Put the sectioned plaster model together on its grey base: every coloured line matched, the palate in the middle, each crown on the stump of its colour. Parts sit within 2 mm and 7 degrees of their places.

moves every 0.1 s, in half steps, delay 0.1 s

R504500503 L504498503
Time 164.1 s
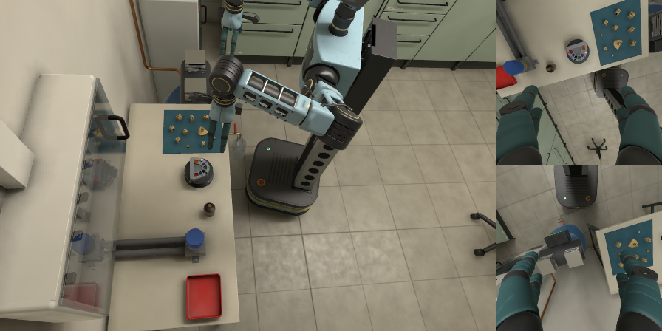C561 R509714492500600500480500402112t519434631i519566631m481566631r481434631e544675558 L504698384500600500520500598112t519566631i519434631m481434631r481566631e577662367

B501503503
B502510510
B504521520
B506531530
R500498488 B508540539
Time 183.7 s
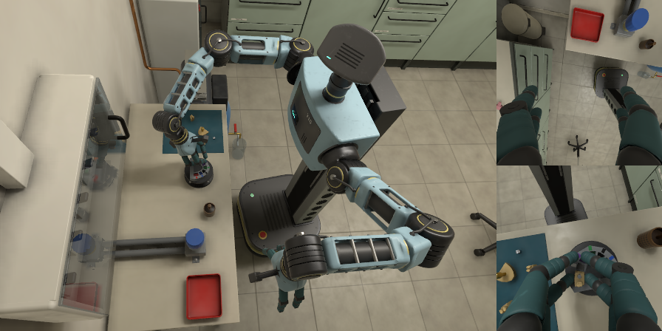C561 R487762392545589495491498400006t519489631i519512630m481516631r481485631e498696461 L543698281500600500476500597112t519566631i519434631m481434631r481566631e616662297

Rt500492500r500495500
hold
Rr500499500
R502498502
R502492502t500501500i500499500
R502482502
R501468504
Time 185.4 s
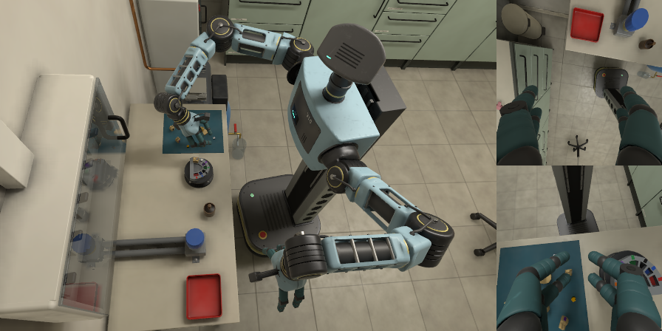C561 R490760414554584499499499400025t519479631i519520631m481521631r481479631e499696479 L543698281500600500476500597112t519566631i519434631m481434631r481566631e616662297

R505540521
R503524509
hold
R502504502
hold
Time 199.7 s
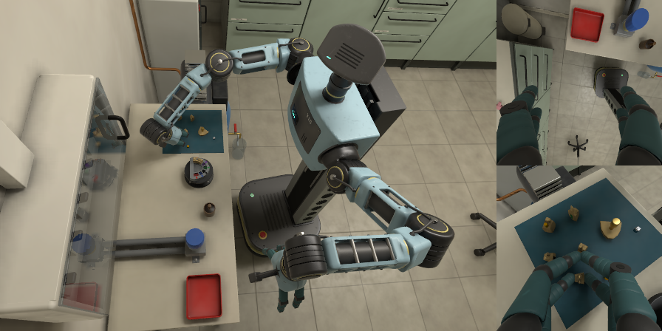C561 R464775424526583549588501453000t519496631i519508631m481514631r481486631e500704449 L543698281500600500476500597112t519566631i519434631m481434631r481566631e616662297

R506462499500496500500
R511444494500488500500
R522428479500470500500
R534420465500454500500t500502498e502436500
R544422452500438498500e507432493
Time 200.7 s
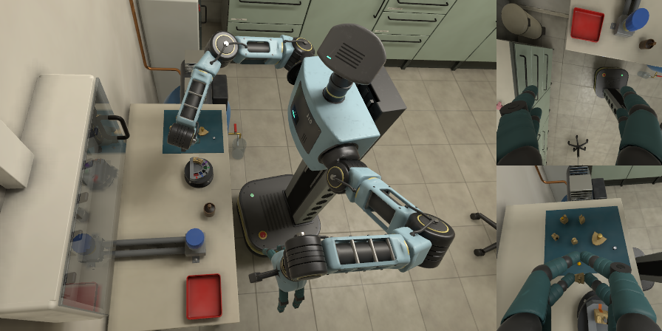C561 R474754411495583556600501508000t519495631i519508630m481514631r481486631e501686450 L543698281500600500476500597112t519566631i519434631m481434631r481566631e616662297

R555478438500424498500
R555486438500424498500t500502499
R552496440500428498500
R547506445500434500500
R538522455498446500500
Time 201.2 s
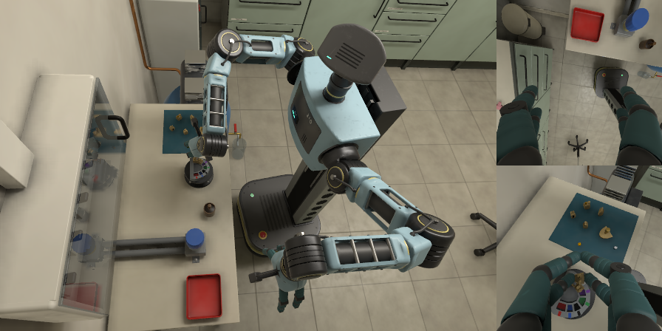C561 R483751398469583547583500555000t519495631i519508631m481514631r481486631e503680445 L543698281500600500476500597112t519566631i519434631m481434631r481566631e616662297

R529532468498460500500
R519536483498476500500
R511532492
R504520499
R502510500500498500500
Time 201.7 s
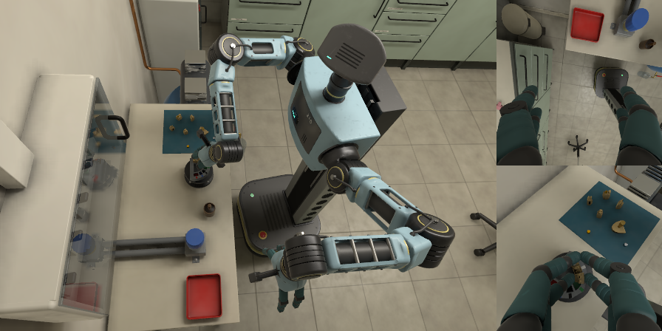C561 R488756392459583538569500572000t519495631i519508631m481514631r481486631e504681442 L543698281500600500476500597112t519566631i519434631m481434631r481566631e616662297

hold
hold
hold
R502504502
R502508502502500500500
R502512502
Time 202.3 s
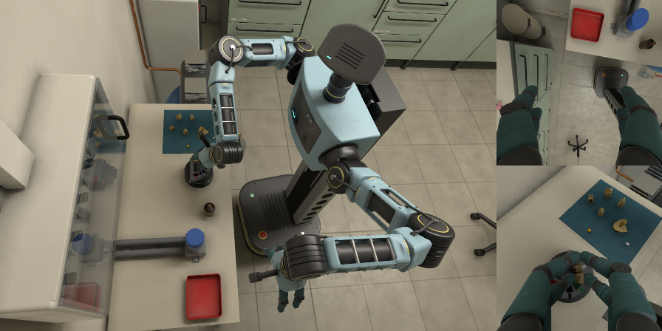C561 R488758392459583538568500573000t519495631i519508631m481514631r481486631e504682442 L543698281500600500476500597112t519566631i519434631m481434631r481566631e616662297

R502512502
R502512502
R502510502
R502508502
R502506502
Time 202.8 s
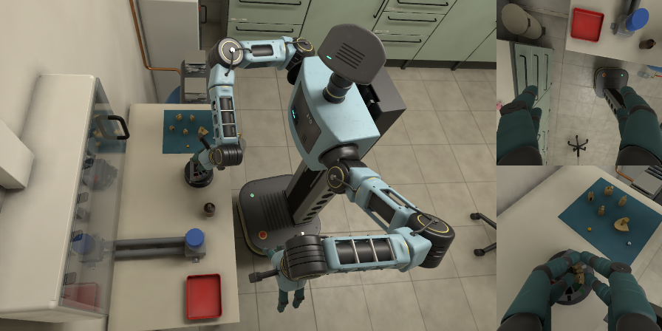C561 R488760392459583539568500573000t519495631i519508631m481514631r481486631e504684441 L543698281500600500476500597112t519566631i519434631m481434631r481566631e616662297

R501504504
hold
hold
R502500502
hold
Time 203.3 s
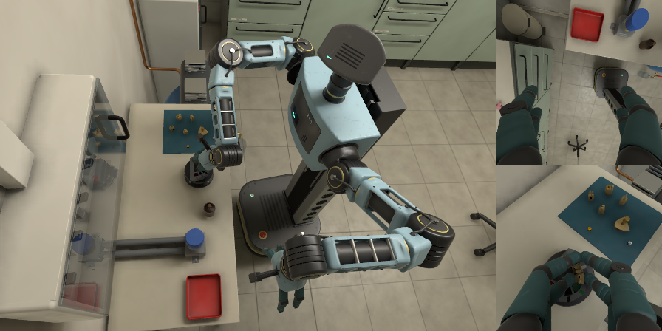C561 R488761392459583539568500573000t519495631i519508631m481514631r481486631e504684440 L543698281500600500476500597112t519566631i519434631m481434631r481566631e616662297

hold
hold
R502502502
R501504504
Rt500497500i500501499m500498499r500502499
Rt500489500i500508500m500503499r500497499
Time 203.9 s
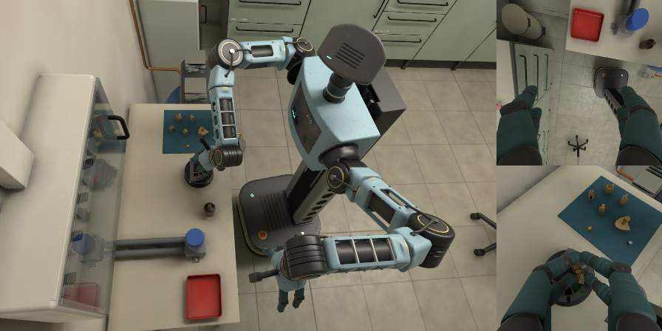C561 R488761392459582539568500573000t519495631i519508631m481514631r481486631e504684440 L543698281500600500476500597112t519566631i519434631m481434631r481566631e616662297

R502500502t500485501i500512501m500506500r500494500
R502500502t500487500i500512501m500506500r500494500
Ri500507500
Rt500498500i500503500
hold
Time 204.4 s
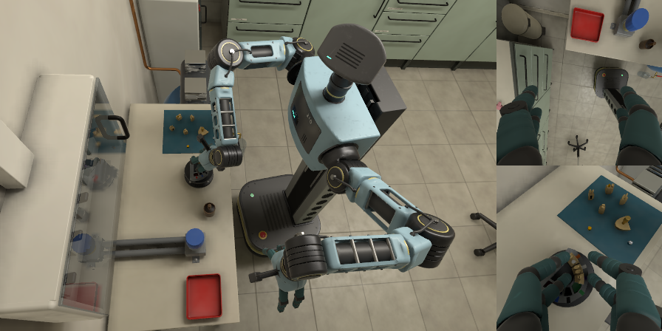C561 R488762392459583539568500573025t519479631i519521631m481521631r481479631e504685440 L543698281500600500476500597112t519566631i519434631m481434631r481566631e616662297

R502498502
R502492502
R502482502
R501470504
R501460508500502500500
R496460524500506500500
R491464543498510498500
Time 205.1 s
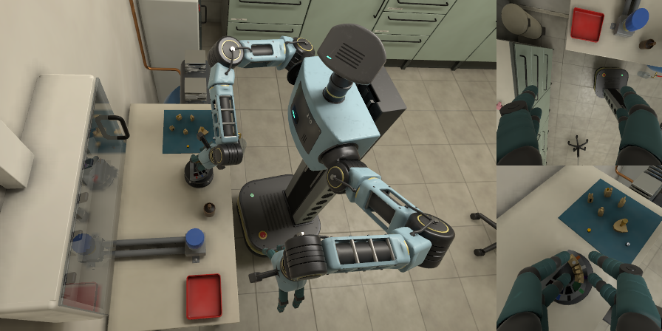C561 R488758392459582539569500573025t519480631i519521631m481521631r481479631e504683441 L543698281500600500476500597112t519566631i519434631m481434631r481566631e616662297

R482474572496516497500
R476482597495522495500
R471492619495528495500
R468500633495532495500e490486614
R467508639495534495500
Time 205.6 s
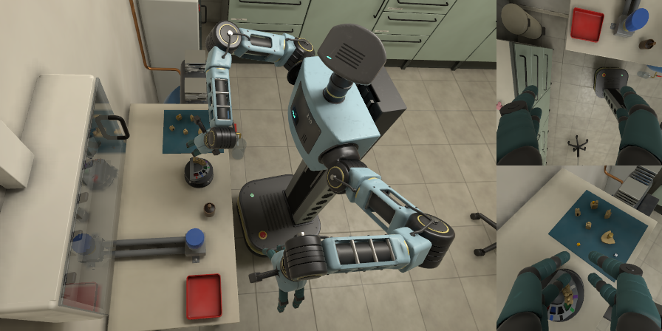C561 R484753405465584541576500565025t519480631i519521631m481521631r481479631e502679455 L543698281500600501476500597112t519566631i519434631m481434631r481566631e616662297

R467516641493534495500
R467522641493534495500
R467530641492534497500
R470540633494532497500
R474546623494530497500
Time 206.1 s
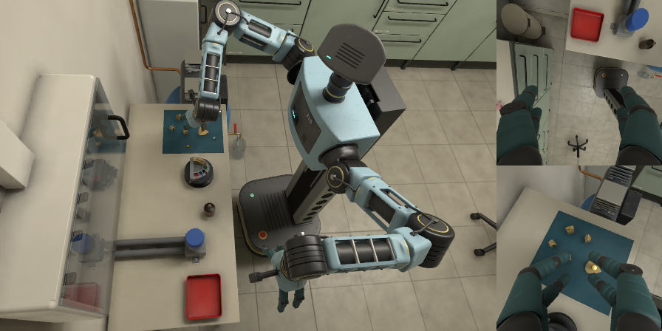C561 R478756432477587543588500547025t519480631i519521631m481521631r481479631e502679479 L543698281500600501476499597112t519566631i519434631m481434631r481566631e616662297

R478552600496524497500
R484554574496518499500
R490548547e505534531
R496536526e501532518
R500522512500502500500
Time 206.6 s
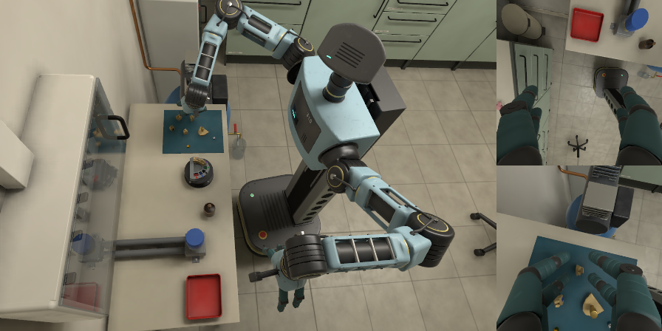C561 R473766451485589543595500532025t519480631i519521631m481521631r481479631e505685493 L543698281500600500476500597112t519566631i519434631m481434631r481566631e616662297

R501510506
hold
hold
hold
R502508500
R502518500
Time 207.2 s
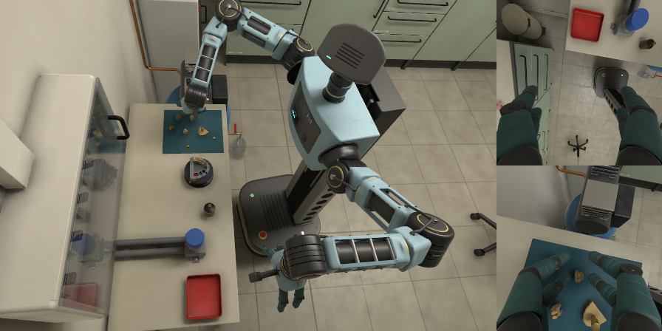C561 R473769452486589543595500531025t519480631i519521631m481521631r481479631e505687494 L543698281500600500476500597112t519566631i519434631m481434631r481566631e616662297

R502528500
R502530500
R502528500
R502520500t500505500i500495500m500495500r500505500
R502512502
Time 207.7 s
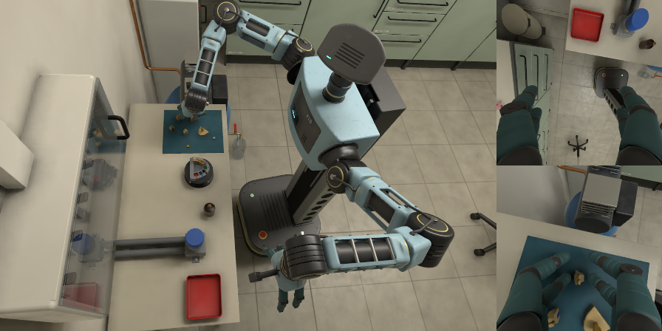C561 R473774452486589543595500531025t519480631i519521631m481521631r481479631e504690493 L543698281500600500476500597112t519566631i519434631m481434631r481566631e616662297

Rt500505500i500495500m500495500r500505500
Rt500505500i500495500m500495500r500505500
Rt500505500i500495500m500495500r500505500
Rt500505500i500495500m500495500r500505500
Rt500505500i500495500m500500499r500500499
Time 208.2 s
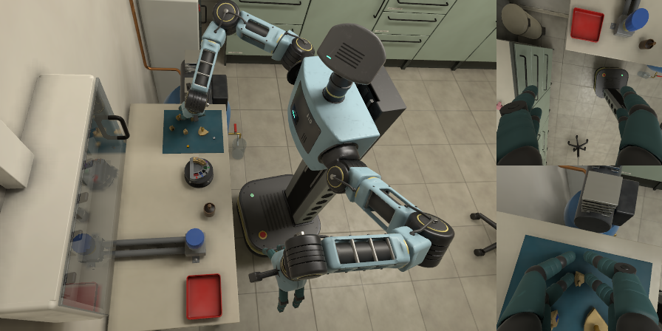C561 R473775452486589543595500531009t519488631i519513631m481515631r481485632e504690492 L543698281500600500476500597112t519566631i519434631m481434631r481566631e616662297

Rt500505500i500495500m500500499r500500499
Rt500505500i500495500
Rt500504500i500495500
Rt500502499i500497499m500497499r500503499
Rt500504497i500493496m500492497r500508497
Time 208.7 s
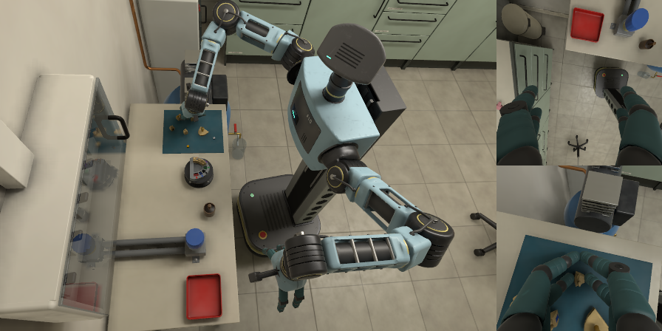C561 R473775452486589543595500531000t519494632i519508632m481515631r481485631e504690492 L543698281500600500476500597112t519566631i519434631m481434631r481566631e616662297

Rt500502498i500496497m500495498r500506498
hold
Rm500496499
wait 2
R502490500
R502480500500498500500
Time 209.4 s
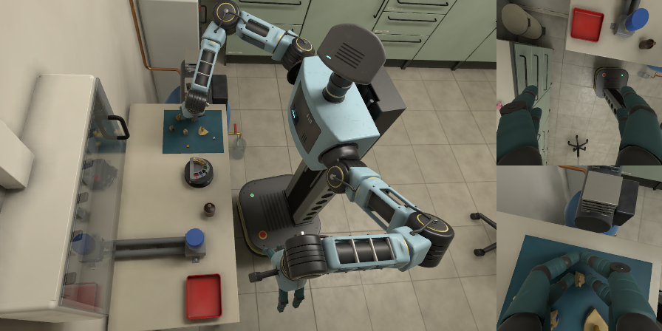C561 R473775452486589543595500531000t519494630i519507630m481515631r481486631e504690492 L543698281500600500476500597112t519566631i519434631m481434631r481566631e616662297

R503462494500490500500
R504450486500480500500
R507442471500462500500r500504499
R509442459500446500500
R511448447500432500500
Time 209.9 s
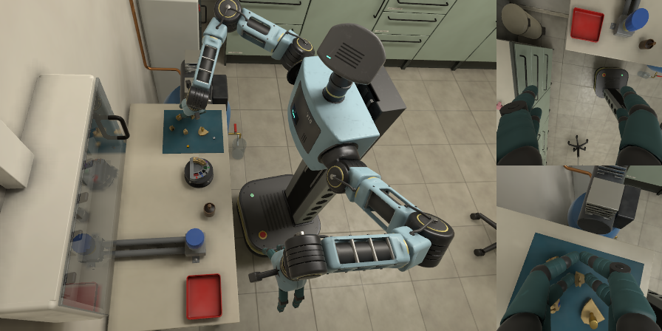C561 R474768450482589541592500540000t519494630i519507630m481515631r481486631e505687493 L543698281500600500476500597112t519566631i519434631m481434631r481566631e616662297

R511454443500426500500
R514460439500422500500e505472495
R514466439500422500500e505474495
R514470439500422500500e505478495
R514474437500422500500e506482503
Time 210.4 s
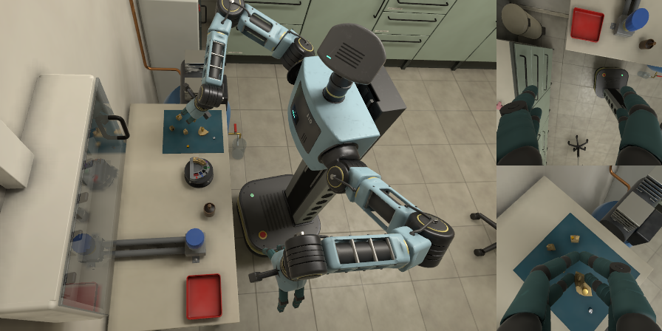C561 R475759438465589528563500578000t519494630i519507630m481514631r481486631e506682493 L543698281500600500476500597112t519566631i519434631m481434631r481566631e616662297

R516476438498420500500e506490501
R516478438498420500500e507490507
R518480438498420500500e507490507
R518482438500422500500
R518484438500422500500
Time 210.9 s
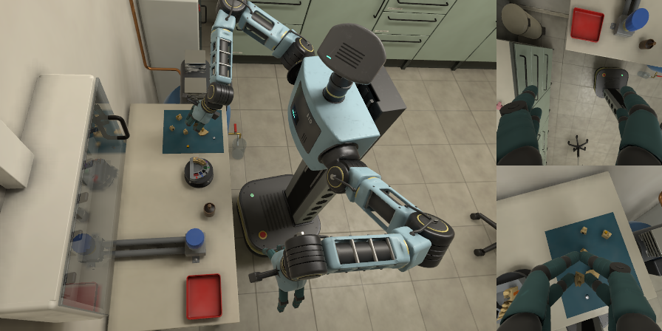C561 R477755425455589506514500599000t519494630i519507630m481514631r481486631e507679493 L543698281500600500476500597112t519566631i519434631m481434631r481566631e616662297

R518484438500422500500
R520486438498420500500
R520488436498420500500
R522490439498420500500
R522490439498422500500e497500493
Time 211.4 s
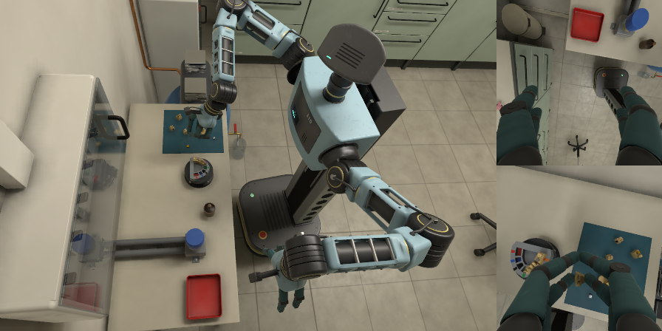C561 R481752412458589483462500592000t519494630i519507630m481514631r481486631e507679494 L543698281500600500476500597112t519566631i519434631m481434631r481566631e616662297

R522492439498422500500
R522492439498422500500
R522496439498420500500
R524498441498420500500
R524500441498420500500
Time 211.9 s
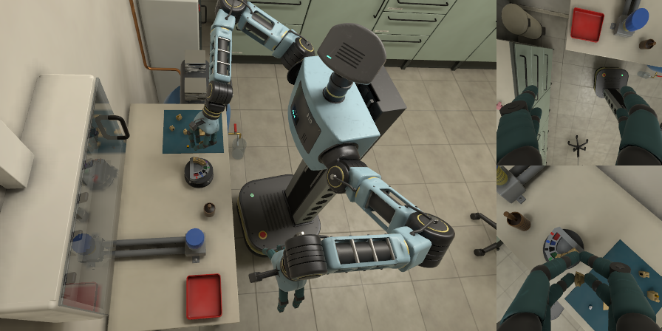C561 R485751399473590465420500561000t519494630i519507630m481514631r481486631e506679492 L543698281500600500476500597112t519566631i519434631m481434631r481566631e616662297

R523502443498422500500
R523506443498424500500
R522512449498428500500
R521520457498440500500
R515528468498452500500i500497499e485528467
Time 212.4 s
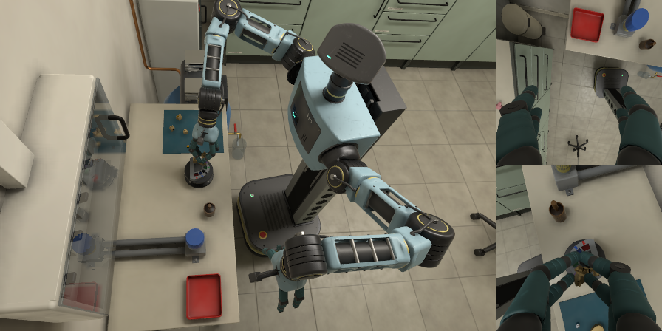C561 R490752387495590456401500513000t519494630i519507630m481514631r481486631e502684485 L543698281500600500476500597112t519566631i519434631m481434631r481566631e616662297

R511530482498470502500
R505528493
R504520499
R502510502
hold
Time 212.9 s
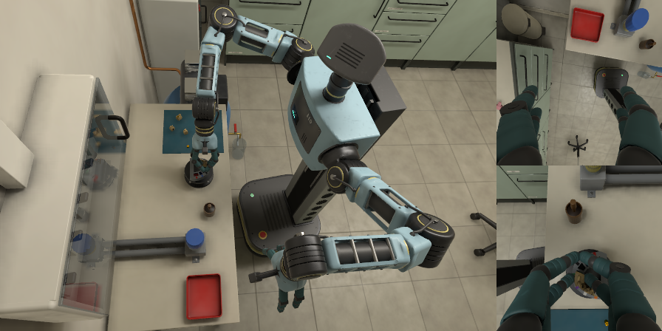C561 R492757383504589455400500491000t519494630i519507630m481514631r481486631e500688481 L543698281500600500476500597112t519566631i519434631m481434631r481566631e616662297

hold
hold
R502504502500500498500
R502510500502498498500
R502514500
R502514500
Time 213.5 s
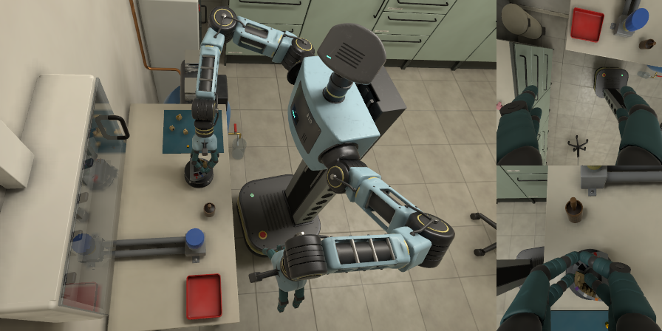C561 R492758382505589455400501491000t519494630i519507630m481514631r481486631e500688480 L543698281500600500476500597112t519566631i519434631m481434631r481566631e616662297

R502512502
R502510502
R501508504
R502506502
R502504502
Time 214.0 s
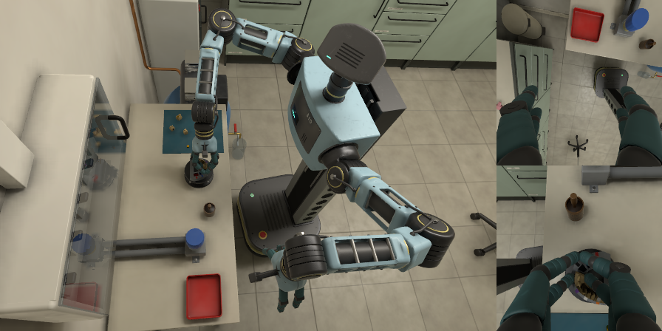C561 R492761382505590456400501490000t519494630i519507630m481514631r481486631e500690480 L543698281500600500476500597112t519566631i519434631m481434631r481566631e616662297

hold
hold
hold
R502502502
R502504502
R502506502t500498500i500501499m500498499r500502499
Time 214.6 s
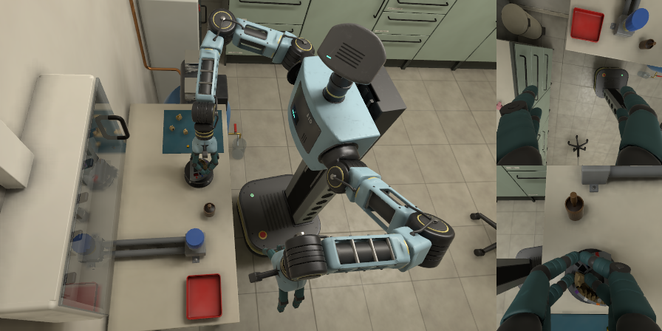C561 R492761382505590456400501490000t519494630i519507630m481514631r481486631e500690479 L543698281500600500476500597112t519566631i519434631m481434631r481566631e616662297

Rt500491501i500508501m500503500r500497500
Rt500486500i500512500m500506500r500494500
Rt500488500i500512501r500494500
Rt500493500
hold
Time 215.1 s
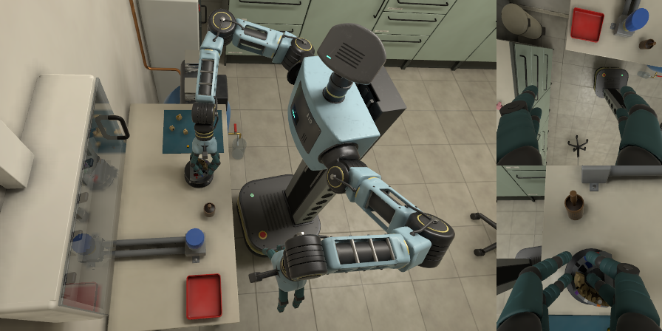C561 R492762382505590456400501490021t519481631i519518631m481519631r481481631e500690479 L543698281500600500476500597112t519566631i519434631m481434631r481566631e616662297

hold
R502496502
R502490502
R502482502
R499470504
R497460508500502500500
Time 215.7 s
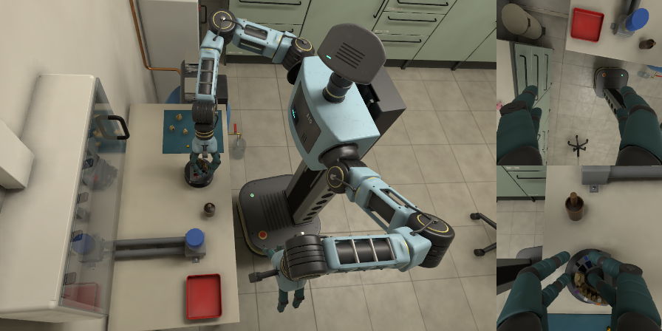C561 R492761382505590456400501490025t519480631i519521631m481520631r481479631e500690479 L543698281500600500476500597112t519566631i519434631m481434631r481566631e616662297

R487460520502508500500
R474464536502516500500
R456474558504526501500
R439482577506534501500e520482552
R426492595508542499500
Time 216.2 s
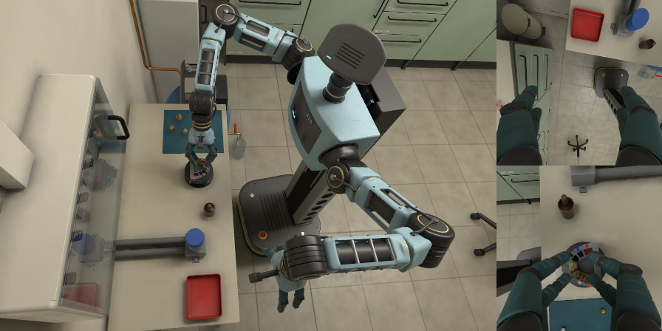C561 R487754388501590457400501499025t519480631i519521631m481520631r481479631e501687484 L543698281500600500476500597112t519566631i519434631m481434631r481566631e616662297

R418502606510546500500
R413508612511548498500
R411516613511550498500
R411524613511550498500
R415532612511548498500e517504533
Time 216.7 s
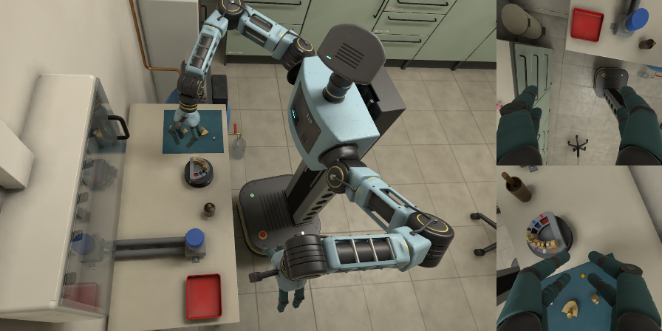C561 R471755408490593464405501530025t519480631i519521631m481520631r481479631e506686496 L543698281500600500476500597112t519566631i519434631m481434631r481566631e616662297

R418540606511546498500e512506524
R425546597509542497500e507512517
R439552579507536497500
R456554562506526499500
R471546540504516499500
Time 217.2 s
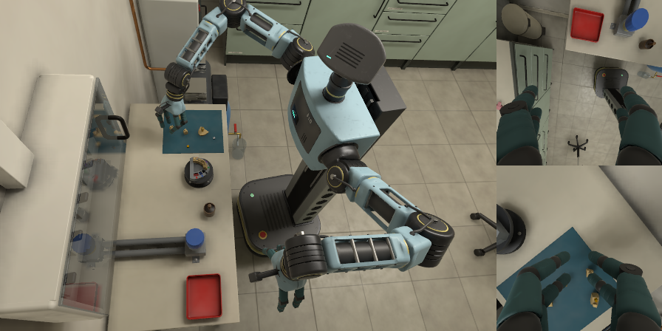C561 R455764427483595473417501556025t519480631i519521631m481520631r481479631e509688501 L543698281500600500476500597112t519566631i519434631m481434631r481566631e616662297

R486536522
R494520509502504500500
hold
hold
R502500502
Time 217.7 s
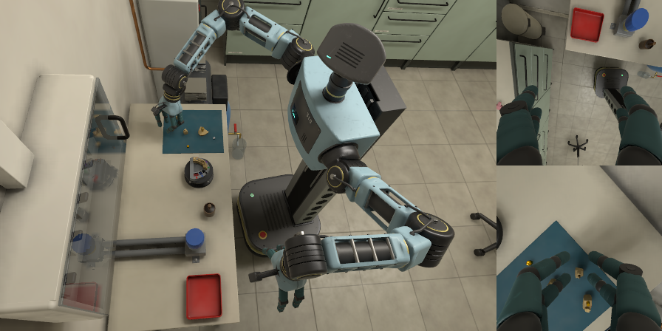C561 R453769431482595476420501560025t519480631i519521631m481520631r481479631e508691501 L543698281500600500476500597112t519566631i519434631m481434631r481566631e616662297

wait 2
R502510502
R502518500500500502500
R502528500
R502530500
R502526502
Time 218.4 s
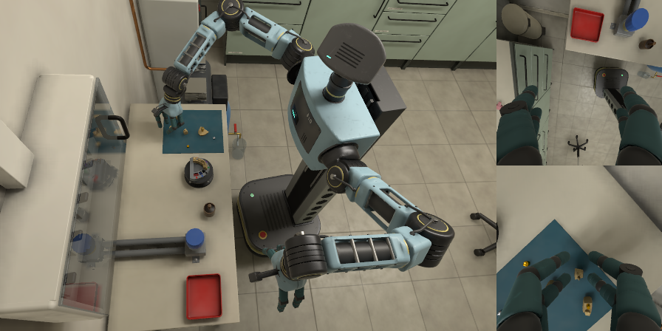C561 R453772431482595476420500560025t519480631i519521631m481520631r481479631e508692500 L543698281500600500476500597112t519566631i519434631m481434631r481566631e616662297

R504520503
hold
hold
R502502500
Rt500505500i500495500m500496500r500505500
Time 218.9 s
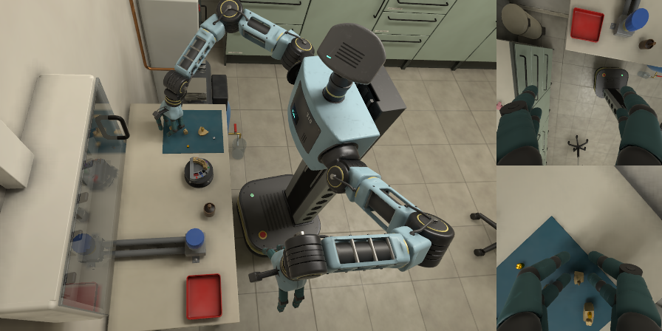C561 R453776431481595476420500560025t519480631i519521631m481520631r481479631e507693500 L543698281500600500476500597112t519566631i519434631m481434631r481566631e616662297

hold
Rt500505500i500495500m500496500
Rt500505500i500495500m500496500r500505500
Rt500505500i500495500m500496500r500505500
Rt500505500i500495500m500496500
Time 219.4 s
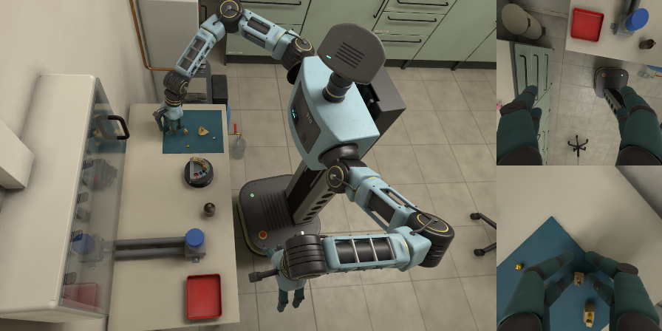C561 R453776431481595476420500560014t519486631i519515631m481516631r481484631e507693500 L543698281500600500476500597112t519566631i519434631m481434631r481566631e616662297

Rt500505500i500495500m500501500r500499500
Rt500505500i500495500m500501500r500499500
Rt500505500i500495500
Rt500504500i500495500
Rt500502499i500496499m500495499r500505499
